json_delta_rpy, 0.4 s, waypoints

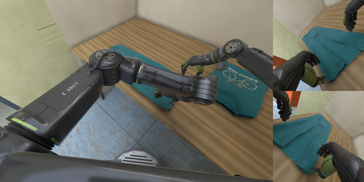R 566 -247 77, 1 0 -100, 48 88 1, 47, tips 15 16 124, 21 77 126, 4 78 125, -13 78 122, -27 81 109. L 393 -111 80, 2 1 -100, -77 -64 -2, 46, tips 15 -16 124, 21 -77 125, 4 -78 125, -13 -78 122, -28 -81 109. Base. Head 6 54. Camera 95 4 541, 58 6 -81, 10 -100 0

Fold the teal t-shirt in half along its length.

{"right": {"position": {"x": 9.1, "y": -0.4, "z": -45.3}, "rotation": {"roll": 0.1, "pitch": 0.1, "yaw": 0.0}, "thumb": {"thumb_x": 0.3, "thumb_y": -0.3, "thumb_z": 0.2}, "index": {"index_x": 0.0, "index_y": 0.2, "index_z": 0.0}, "middle": {"middle_x": 0.0, "middle_y": -0.7, "middle_z": 0.5}, "ring": {"ring_x": 0.0, "ring_y": -0.5, "ring_z": 0.0}, "little": {"little_x": 0.0, "little_y": -0.1, "little_z": 0.0}}, "left": {"position": {"x": 7.9, "y": -5.5, "z": -46.6}, "rotation": {"roll": -0.4, "pitch": 0.6, "yaw": 0.5}, "grip": 0.49, "thumb": {"thumb_x": 0.1, "thumb_y": 0.3, "thumb_z": 0.0}, "index": {"index_x": 0.0, "index_y": -0.2, "index_z": 0.0}, "middle": {"middle_x": 0.0, "middle_y": -0.2, "middle_z": 0.0}, "ring": {"ring_x": 0.0, "ring_y": 0.2, "ring_z": 0.0}}, "base": {"forward": 0.2, "left": 0.1, "turn_left": 0.0}}
